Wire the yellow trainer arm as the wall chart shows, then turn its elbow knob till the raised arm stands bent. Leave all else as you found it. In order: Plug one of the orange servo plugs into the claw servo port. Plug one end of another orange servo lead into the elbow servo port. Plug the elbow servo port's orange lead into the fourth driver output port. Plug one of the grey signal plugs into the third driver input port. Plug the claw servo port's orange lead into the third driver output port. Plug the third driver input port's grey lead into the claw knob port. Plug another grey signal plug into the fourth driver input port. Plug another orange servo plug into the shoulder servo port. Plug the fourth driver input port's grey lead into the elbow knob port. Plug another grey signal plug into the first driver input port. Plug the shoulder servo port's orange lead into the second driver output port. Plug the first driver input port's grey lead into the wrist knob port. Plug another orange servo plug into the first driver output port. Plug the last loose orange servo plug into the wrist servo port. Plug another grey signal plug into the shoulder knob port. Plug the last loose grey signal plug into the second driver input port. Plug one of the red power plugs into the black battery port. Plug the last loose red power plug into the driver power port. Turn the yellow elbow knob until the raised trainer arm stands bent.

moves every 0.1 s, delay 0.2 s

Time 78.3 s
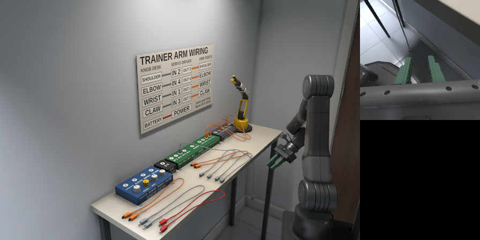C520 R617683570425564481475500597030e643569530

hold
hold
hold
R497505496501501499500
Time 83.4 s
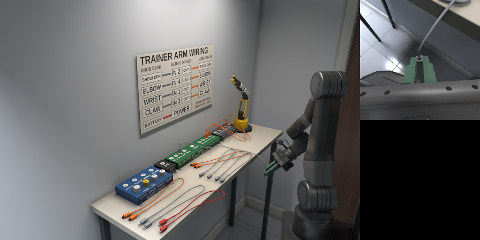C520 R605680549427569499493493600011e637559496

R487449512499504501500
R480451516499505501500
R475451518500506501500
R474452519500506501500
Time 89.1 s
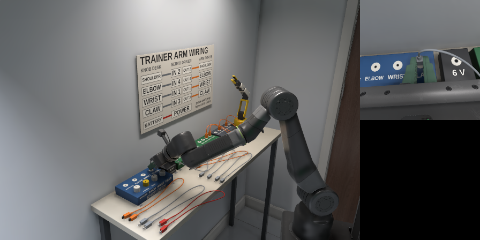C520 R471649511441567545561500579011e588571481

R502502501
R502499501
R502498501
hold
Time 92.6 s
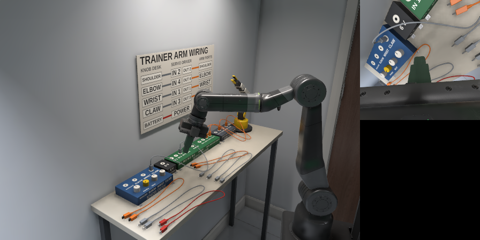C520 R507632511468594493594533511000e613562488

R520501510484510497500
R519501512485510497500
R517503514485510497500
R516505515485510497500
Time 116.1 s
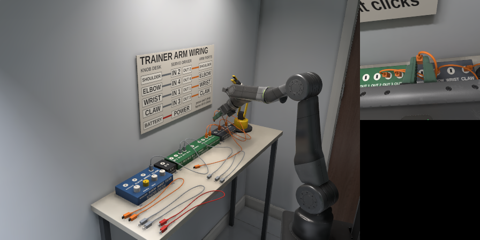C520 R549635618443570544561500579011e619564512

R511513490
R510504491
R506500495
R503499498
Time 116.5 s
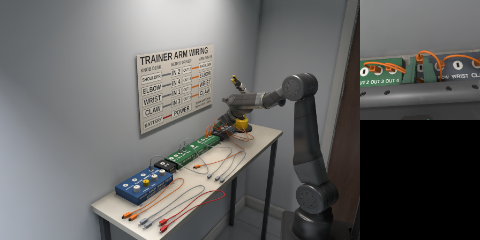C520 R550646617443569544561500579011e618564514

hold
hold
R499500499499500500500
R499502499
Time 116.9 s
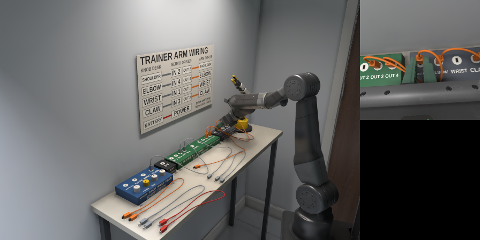C520 R553647615443569544561500579011e619564513

R499503500
R500503499
R501504499
R501506499
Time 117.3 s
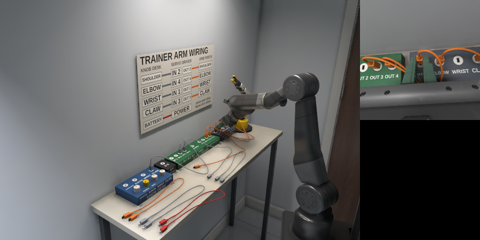C520 R552648616443570543561501579011e618564513

R500508499
R500510499499500500500
hold
hold
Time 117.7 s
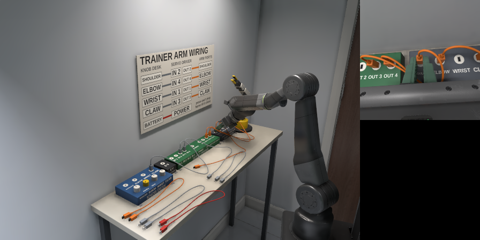C520 R552649615442569544561501579011e618564514

R500502499
R500498499
hold
hold
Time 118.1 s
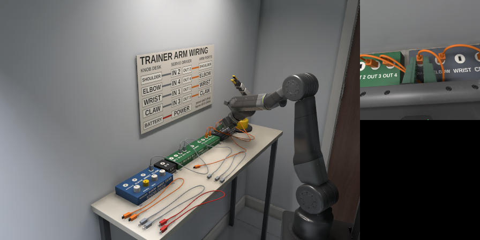C520 R552650615442569543561501579011e618565514

hold
hold
R500498499500500500515
R500498499500500500506
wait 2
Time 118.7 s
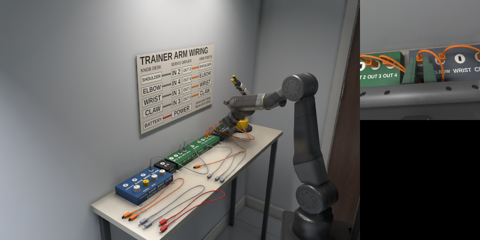C520 R552650615443570542561501580011e618565514

hold
R501499499
hold
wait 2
R503495496
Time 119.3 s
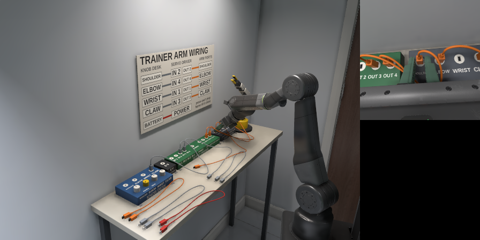C520 R552650615443570542561502580017e618565514

R508489492500501500500
R513482486497503500500
R515478481494504499504
R514475478490506498500
R512476476487509497500
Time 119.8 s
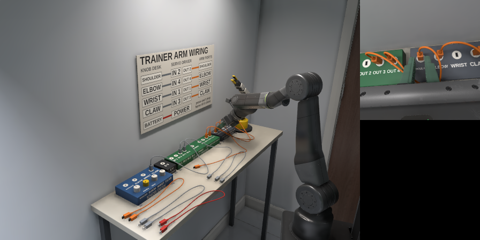C520 R555645612443571542562503578017e621563510

R510479475486510497500
R506483473485510497500
R501489471484510498500
R497496468485510498500
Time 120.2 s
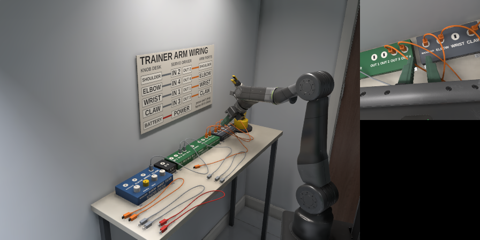C520 R561635602451579536571514569021e626561501

R493501466485510497500
R492502465485510497500
R492503466485510497500
R491503465484510498500
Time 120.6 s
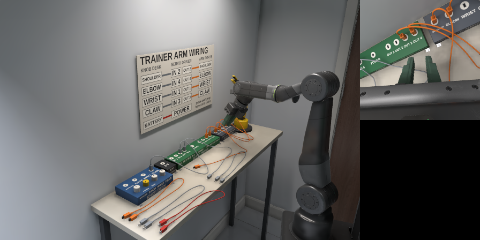C520 R560633589458588523582525552021e628560496

R491503465484510498500
R492503465485510497500
R491504465485510497500
R491503465484510498500
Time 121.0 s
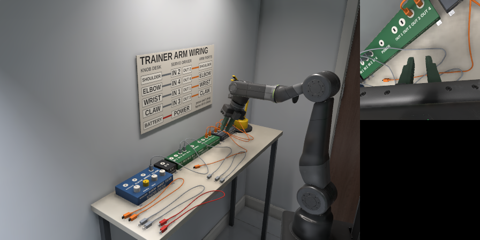C520 R556634574464593508590531532021e628560494

R492503466484509498500
R492503466485509498500
R491503465485510497500
R491502465484510497500
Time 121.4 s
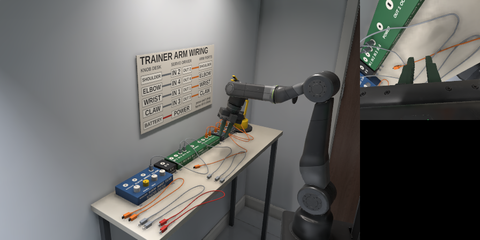C520 R553636559468595492594532510021e628560493

R491503465484510498500
R492503466485510498500
R492502466485510498500
R492503466485510498500
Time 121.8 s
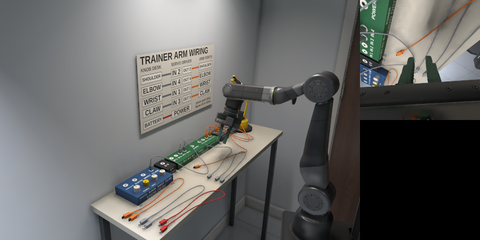C520 R549638544470592475595528488021e628560492

R491505467485510498500
R490508469484510498500
R490514474484510497500
R489520478485510497500
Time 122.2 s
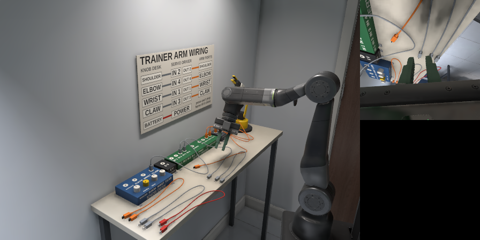C520 R545639529468586460593520468021e628559491

R488523481486509498500
R489522485487509499500
R492517489490507499500
R495510493494504499500
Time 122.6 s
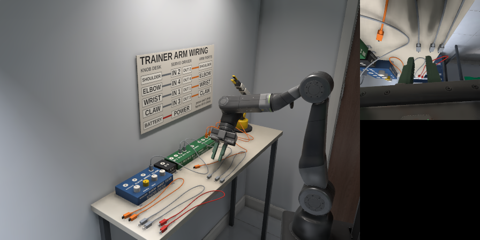C520 R540646520465578448588508453021e623560494

R498505496497502499500
hold
hold
hold
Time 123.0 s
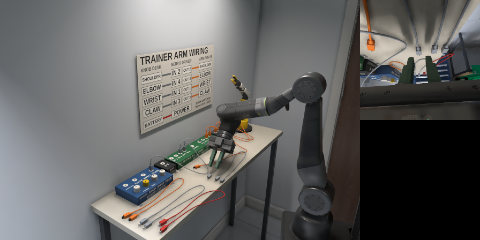C520 R537653515461571441583500445021e619561497

hold
R498504497
R496509494
R493513491
R492514490
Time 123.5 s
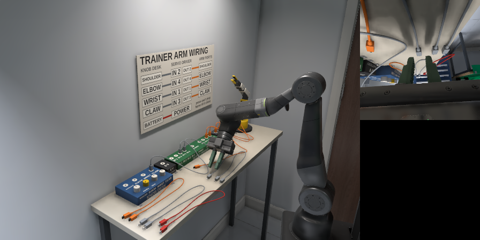C520 R537653515461571441583500445021e619561497

R494512491
R497507493
R499503496
hold
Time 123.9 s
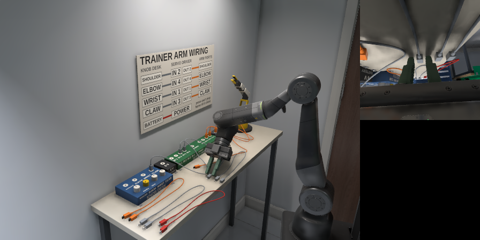C520 R534659511461571441583500445021e615562498

hold
R500499500500500500479
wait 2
R501500500
hold
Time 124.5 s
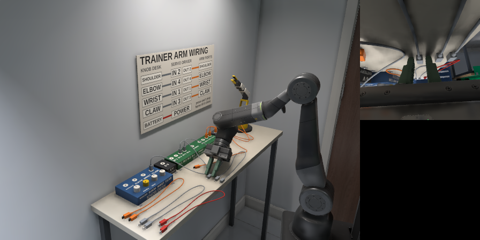C520 R533660510461571441583500445021e615562498

hold
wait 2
R499493499501499501500
R497486500503498501500
R493480501506496501500
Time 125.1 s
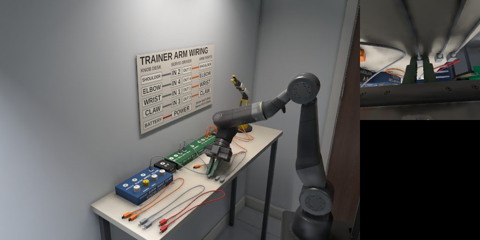C520 R533660511461571441583500445011e615562498

R489477501510493502500
R485477501513491502500
R483479501515490502500
R482480502515489503500
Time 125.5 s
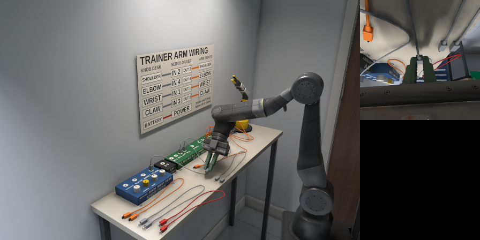C520 R530652511464575445587506451011e617561495

R482479502515489503500
R482479502516490503500
R482480501516490503500
R482484498515489503500
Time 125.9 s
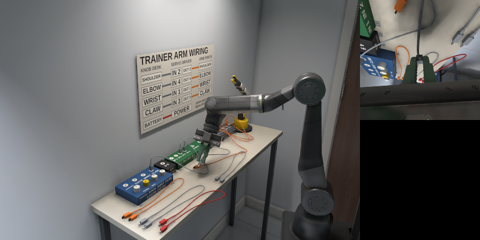C520 R523644512468584456592517466011e617561493

R481490494515489503500
R480496489515490503500
R480500485515490503500
R479502484515489503500
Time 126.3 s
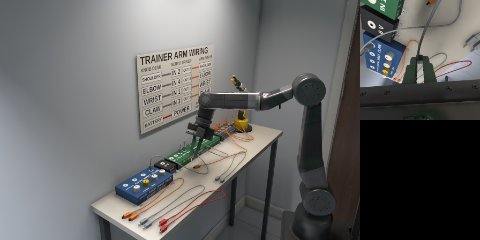C520 R514637511470592474595528489011e615561490

R479502483516489503500
R479502483516490503500
R480502483515490503500
R480502484515489503500
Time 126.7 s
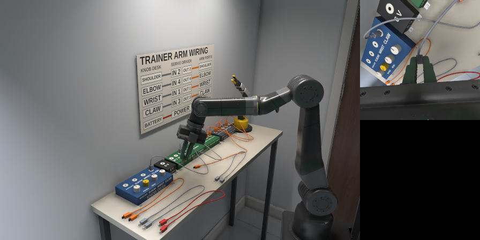C520 R504637504469595491594531512011e610562487

R480501483515489503500
R480499483515490503500
R480497482515490503500
R480497482515489503500
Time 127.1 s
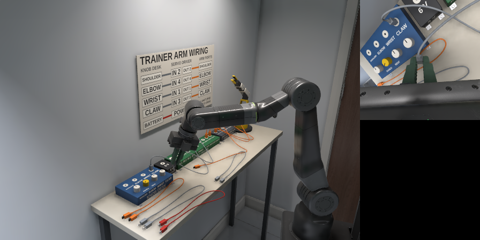C520 R495638497466594508589530534011e605564483

R481496482515489503500
R481496482515489503500
R481496482515489503500
R480498485516490503500
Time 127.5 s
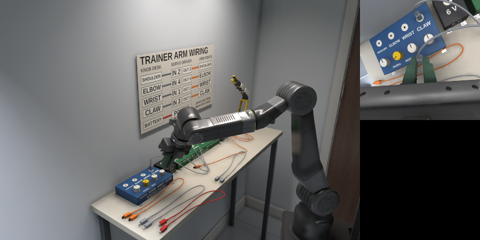C520 R486637489460588523581523554011e600566477

R479499490516490503500
R477502496515489503500
R475504502514490503500
R474510509510492502500
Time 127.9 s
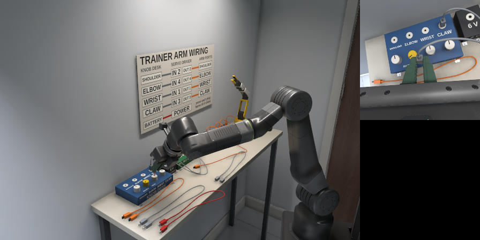C520 R478636483453581535572512568011e594569472

R475515514507495501500
R476515517
R479513517501499501500
R484508514
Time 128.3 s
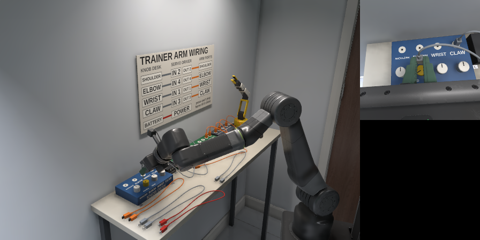C520 R465641485445572543561500579011e585573471

R490504510
R496500504
hold
hold
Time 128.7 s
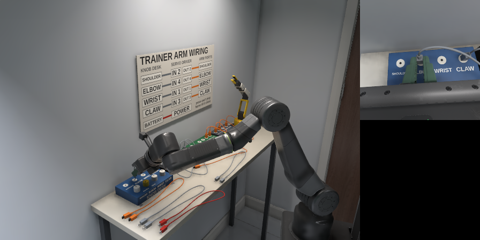C520 R458645491444571543561500579011e578578472

hold
R501499501
R502498502
hold
hold
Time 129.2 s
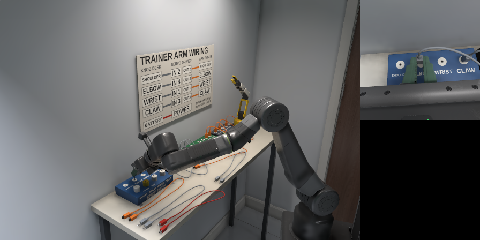C520 R457645491444571543561500579011e577578472

hold
R500502501
R499504501
R500504501
R501503501
